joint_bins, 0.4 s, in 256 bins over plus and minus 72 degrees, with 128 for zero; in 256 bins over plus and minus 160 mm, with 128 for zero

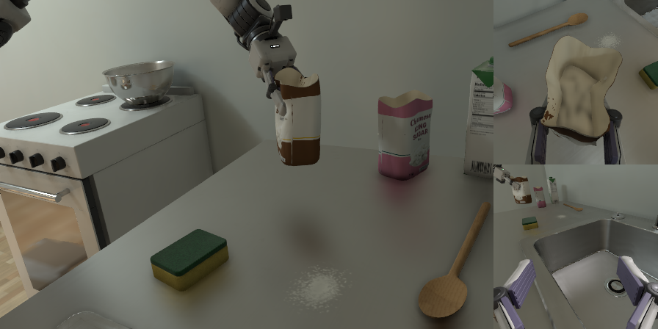R joints 103 39 79 79 -81 24, 614 -357 1008, 52 85 -7, 85 -53 -4, 96. L joints 129 38 86 57 -31 60, 690 408 1079, 62 -47 -63, -60 -80 1, 39. Torso joints 757. Camera 1024 -261 1272, -52 77 -37, 85 52 -11

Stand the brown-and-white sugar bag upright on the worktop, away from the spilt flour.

128 128 127 128 128 128 255 154 155 155 78 165 169 87 128
